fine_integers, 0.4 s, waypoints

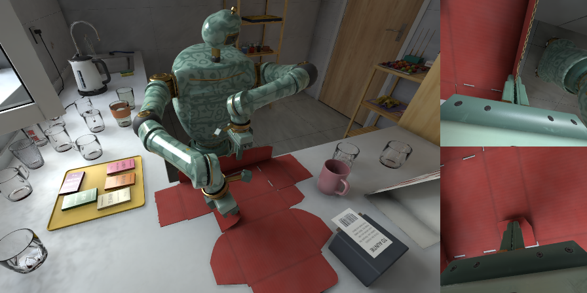R 703 -136 832, -1 38 -93, 100 4 0, 0. L 508 -34 861, 2 0 -100, -100 -2 -2, 3. Base. Camera 1051 -296 1369, -75 26 -61, 33 94 -1
70296,-13638,83172,-19693,-20439,-3865,2,50808,-3427,86094,-22348,21946,-220,253,0,0,0

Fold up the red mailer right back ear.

70485,-13705,82972,-19684,-20425,-3854,500,50616,-3361,85096,-22149,22133,-111,0,-2,11,4
